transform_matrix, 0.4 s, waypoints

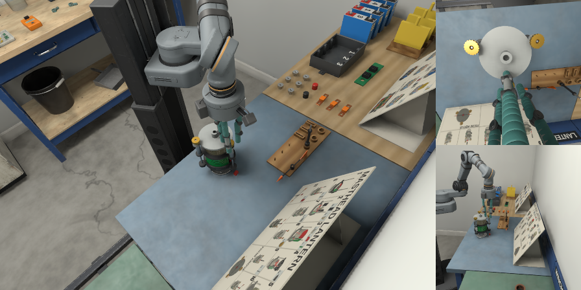R 340 -357 1020, 0 -1 -100, -13 99 -1, 35. Base. Camera 512 -845 1667, -25 57 -78, 96 25 -12
matrix: -0.991 -0.130 -0.004 0.340 -0.130 0.991 -0.006 -0.357 0.004 -0.006 -1.000 1.020; gripper: 0.035
base: 0.000 0.000 0.000

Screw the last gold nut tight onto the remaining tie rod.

matrix: -0.496 -0.869 -0.007 0.340 -0.869 0.496 -0.005 -0.357 0.008 0.003 -1.000 1.020
